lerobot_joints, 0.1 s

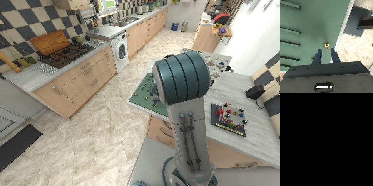R joints -65 28 -36 116 23 43 87, 420 252 79, 0 -1 -100, -95 -30 0, 30. Torso joints 582. Base. Camera -6 183 669, 59 27 -76, 42 -91 0
{"j1.pos": -64.6, "j2.pos": 27.6, "j3.pos": -36.0, "j4.pos": 116.4, "j5.pos": 22.9, "j6.pos": 43.1, "j7.pos": 87.3, "grip.pos": 28, "t1.pos": 581.8, "forward.pos": 0.0, "left.pos": 0.0, "turn_left.pos": 0.0}

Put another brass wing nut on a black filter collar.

{"j1.pos": -64.1, "j2.pos": 28.0, "j3.pos": -35.5, "j4.pos": 116.7, "j5.pos": 23.3, "j6.pos": 42.4, "j7.pos": 86.6, "grip.pos": 28, "t1.pos": 581.7, "forward.pos": 0.0, "left.pos": 0.0, "turn_left.pos": 0.0}
